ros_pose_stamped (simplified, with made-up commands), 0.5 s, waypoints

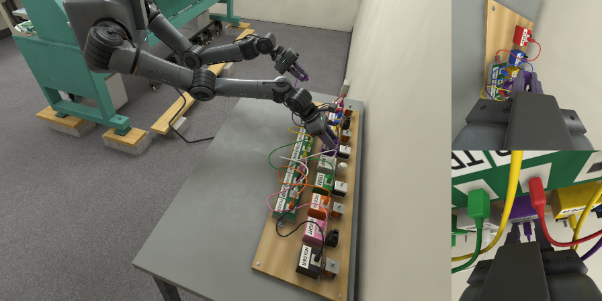R 820 -351 72, 66 -29 -69, 40 92 0, 33. L 756 -68 187, 77 -33 -54, 54 -9 83, 15. Base. Camera 406 -1077 734, 1 72 -69, 100 -2 0
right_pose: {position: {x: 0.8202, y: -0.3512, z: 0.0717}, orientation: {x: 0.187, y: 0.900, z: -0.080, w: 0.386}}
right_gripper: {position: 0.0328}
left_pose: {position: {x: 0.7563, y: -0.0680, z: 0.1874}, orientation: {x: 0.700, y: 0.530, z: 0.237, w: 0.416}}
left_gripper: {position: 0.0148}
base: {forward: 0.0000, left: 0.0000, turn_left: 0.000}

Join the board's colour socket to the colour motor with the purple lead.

right_pose: {position: {x: 0.7446, y: -0.2933, z: 0.1369}, orientation: {x: -0.049, y: 0.899, z: -0.143, w: 0.412}}
left_pose: {position: {x: 0.7553, y: -0.0593, z: 0.1860}, orientation: {x: 0.685, y: 0.555, z: 0.234, w: 0.409}}
left_gripper: {position: 0.0000}
